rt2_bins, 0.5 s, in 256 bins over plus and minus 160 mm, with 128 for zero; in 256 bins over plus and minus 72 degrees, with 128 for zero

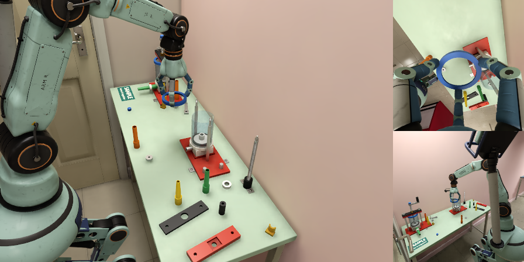R 425 167 216, 0 1 -100, 59 -81 -1, 82, tips 0 -49 146, 44 25 147, -42 24 146. Base. Camera 158 -691 741, 31 73 -60, 93 -36 3

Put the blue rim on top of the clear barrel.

0 180 65 148 128 128 121 134 128 128 128 128 128 128 128 128 128 128 128 128
